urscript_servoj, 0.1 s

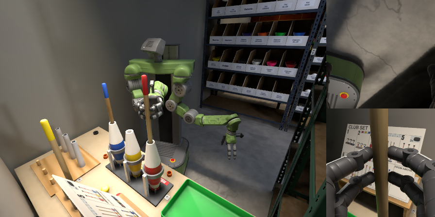R joints -44 39 52 47 -24 -66 135, 690 198 1042, 98 18 0, 18 -98 -1, 14, tips 18 -15 146, 18 15 146, -18 15 145, -18 -14 146. L joints 74 -28 81 55 128 138 -107, 187 561 513, 0 0 -100, 94 33 0, 126, tips 18 74 147, 18 -74 147, -18 -74 147, -18 74 147. Torso joints 342. Base. Camera 1194 445 1341, -84 -31 -45, -32 95 -5
servoj([-0.7683, 0.6861, 0.9087, 0.8222, -0.4173, -1.1533, 2.3582]) # right
rq_move(227) # right
set_thumb([0.018, -0.015, 0.146]) # right
set_index([0.018, 0.015, 0.146]) # right
set_middle([-0.018, 0.015, 0.145]) # right
set_ring([-0.018, -0.014, 0.146]) # right
servoj([1.2892, -0.4907, 1.4156, 0.9545, 2.2330, 2.4051, -1.8679]) # left
rq_move(0) # left
set_thumb([0.018, 0.074, 0.147]) # left
set_index([0.018, -0.074, 0.147]) # left
set_middle([-0.018, -0.074, 0.147]) # left
set_ring([-0.018, 0.074, 0.147]) # left
set_torso([0.342])
set_base([0.000, 0.000, 0.0000])

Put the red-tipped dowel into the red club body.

servoj([-0.7684, 0.5896, 0.8954, 0.8774, -0.4612, -1.1067, 2.3902]) # right
rq_move(254) # right
set_thumb([0.018, -0.006, 0.142]) # right
set_index([0.018, 0.002, 0.140]) # right
set_middle([-0.018, 0.003, 0.141]) # right
set_ring([-0.018, -0.001, 0.140]) # right
